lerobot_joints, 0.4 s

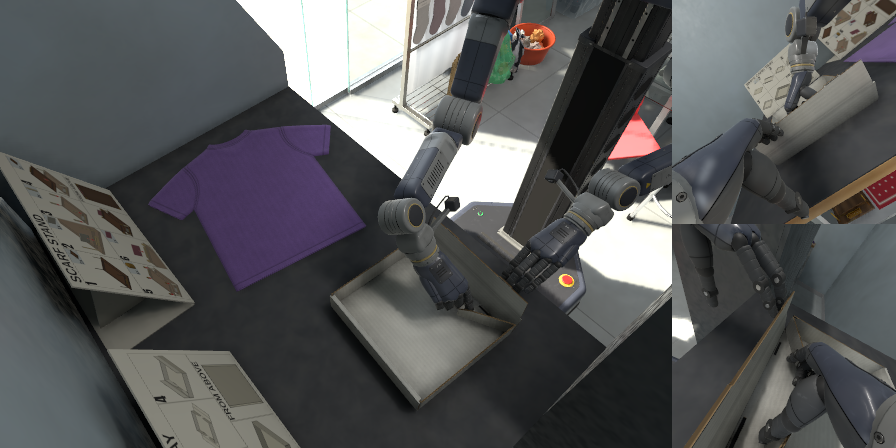R joints -24 47 2 42 36 -82 -63, 497 104 773, -20 1 -98, 6 100 0, 73, tips 15 -13 122, 15 105 124, 6 44 75, -10 40 66, -21 39 60. L joints -23 -37 10 124 -16 -28 25, 380 178 822, 43 -2 -90, -90 6 -43, 96, tips 15 12 123, 21 -106 124, 4 -106 126, -12 -107 122, -28 -104 103. Torso joints 558. Base. Camera 970 356 1738, -34 -47 -82, -77 64 -4
{"right_j1.pos": -23.8, "right_j2.pos": 46.8, "right_j3.pos": 2.4, "right_j4.pos": 42.0, "right_j5.pos": 36.4, "right_j6.pos": -82.1, "right_j7.pos": -63.4, "right_grip.pos": 76, "right_thumb_x.pos": 15.2, "right_thumb_y.pos": -13.3, "right_thumb_z.pos": 122.3, "right_index_x.pos": 15.4, "right_index_y.pos": 104.9, "right_index_z.pos": 123.9, "right_middle_x.pos": 5.9, "right_middle_y.pos": 44.0, "right_middle_z.pos": 74.8, "right_ring_x.pos": -10.0, "right_ring_y.pos": 40.1, "right_ring_z.pos": 66.4, "right_little_x.pos": -21.4, "right_little_y.pos": 38.9, "right_little_z.pos": 59.6, "left_j1.pos": -23.0, "left_j2.pos": -36.5, "left_j3.pos": 9.9, "left_j4.pos": 124.4, "left_j5.pos": -16.3, "left_j6.pos": -28.0, "left_j7.pos": 24.8, "left_grip.pos": 100, "left_thumb_x.pos": 15.0, "left_thumb_y.pos": 12.0, "left_thumb_z.pos": 123.1, "left_index_x.pos": 21.5, "left_index_y.pos": -105.9, "left_index_z.pos": 124.1, "left_middle_x.pos": 4.4, "left_middle_y.pos": -106.4, "left_middle_z.pos": 125.6, "left_ring_x.pos": -12.4, "left_ring_y.pos": -106.9, "left_ring_z.pos": 121.5, "left_little_x.pos": -27.9, "left_little_y.pos": -103.5, "left_little_z.pos": 102.7, "t1.pos": 558.4, "forward.pos": 0.0, "left.pos": 0.0, "turn_left.pos": 0.0}

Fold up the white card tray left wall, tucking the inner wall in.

{"right_j1.pos": -23.8, "right_j2.pos": 46.7, "right_j3.pos": 2.5, "right_j4.pos": 40.5, "right_j5.pos": 36.7, "right_j6.pos": -81.3, "right_j7.pos": -64.7, "right_grip.pos": 60, "right_thumb_x.pos": 9.2, "right_thumb_y.pos": -6.6, "right_thumb_z.pos": 122.2, "right_index_x.pos": 14.4, "right_index_y.pos": 108.4, "right_index_z.pos": 121.9, "right_middle_x.pos": 6.0, "right_middle_y.pos": 44.1, "right_middle_z.pos": 74.9, "right_ring_x.pos": -10.1, "right_ring_y.pos": 40.1, "right_ring_z.pos": 65.7, "right_little_x.pos": -21.5, "right_little_y.pos": 39.2, "right_little_z.pos": 59.4, "left_j1.pos": -29.6, "left_j2.pos": -29.7, "left_j3.pos": 16.6, "left_j4.pos": 126.9, "left_j5.pos": -7.4, "left_j6.pos": -43.8, "left_j7.pos": 18.2, "left_grip.pos": 100, "left_thumb_x.pos": 15.1, "left_thumb_y.pos": 12.1, "left_thumb_z.pos": 123.2, "left_index_x.pos": 21.4, "left_index_y.pos": -106.0, "left_index_z.pos": 124.0, "left_middle_x.pos": 4.2, "left_middle_y.pos": -110.0, "left_middle_z.pos": 123.7, "left_ring_x.pos": -12.3, "left_ring_y.pos": -106.7, "left_ring_z.pos": 121.3, "left_little_x.pos": -28.1, "left_little_y.pos": -104.2, "left_little_z.pos": 102.3, "t1.pos": 558.8, "forward.pos": 0.0, "left.pos": 0.0, "turn_left.pos": 0.0}
